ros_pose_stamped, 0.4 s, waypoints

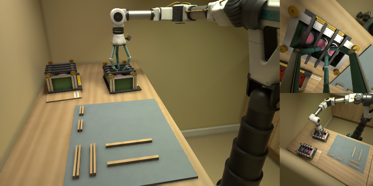R 464 -581 103, 0 3 -100, -1 100 3, 32, tips 0 -26 200, 18 10 199, -18 11 200. Base. Camera 683 558 521, -26 -86 -44, -96 28 1
pose: {position: {x: 0.4637, y: -0.5808, z: 0.1026}, orientation: {x: -0.007, y: 1.000, z: 0.017, w: 0.001}}
gripper: {position: 0.0323}
thumb: {thumb_x: 0.0000, thumb_y: -0.0255, thumb_z: 0.1995}
index: {index_x: 0.0181, index_y: 0.0103, index_z: 0.1994}
middle: {middle_x: -0.0183, middle_y: 0.0109, middle_z: 0.1998}
base: {forward: 0.0000, left: 0.0000, turn_left: 0.000}

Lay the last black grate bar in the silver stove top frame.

pose: {position: {x: 0.4636, y: -0.5808, z: 0.1025}, orientation: {x: -0.007, y: 1.000, z: 0.017, w: 0.001}}
gripper: {position: 0.0302}
thumb: {thumb_x: 0.0000, thumb_y: -0.0224, thumb_z: 0.1995}
index: {index_x: 0.0184, index_y: 0.0103, index_z: 0.1993}
middle: {middle_x: -0.0189, middle_y: 0.0113, middle_z: 0.1997}
